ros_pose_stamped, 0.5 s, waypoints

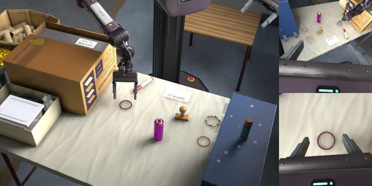R 425 -473 808, 46 -21 -86, -40 -92 0, 84. L 494 95 1138, 16 -82 -55, -97 -23 6, 110. Camera 1508 -808 1958, -66 25 -71, 36 93 -1
right_pose: {position: {x: 0.4252, y: -0.4729, z: 0.8084}, orientation: {x: 0.944, y: -0.197, z: 0.258, w: 0.056}}
right_gripper: {position: 0.0840}
left_pose: {position: {x: 0.4943, y: 0.0954, z: 1.1381}, orientation: {x: 0.698, y: -0.534, z: 0.355, w: 0.318}}
left_gripper: {position: 0.1100}

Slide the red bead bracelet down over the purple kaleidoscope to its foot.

right_pose: {position: {x: 0.4298, y: -0.4742, z: 0.7674}, orientation: {x: 0.944, y: -0.197, z: 0.258, w: 0.055}}
left_pose: {position: {x: 0.4942, y: 0.0953, z: 1.1381}, orientation: {x: 0.698, y: -0.534, z: 0.356, w: 0.318}}
